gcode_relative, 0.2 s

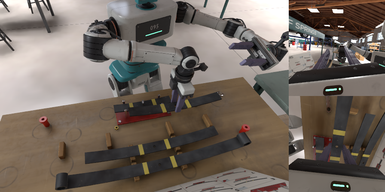R 471 -85 130, 1 0 -100, 95 -32 1, 45. L 547 82 392, -13 -96 25, -94 20 28, 62. Base. Camera 795 -484 743, -54 37 -75, 54 84 3

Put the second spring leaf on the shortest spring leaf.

T1 G91 G1 X-37.2 Y-27.4 Z6.5 A0.0 B0.0 C0.0 S34.6
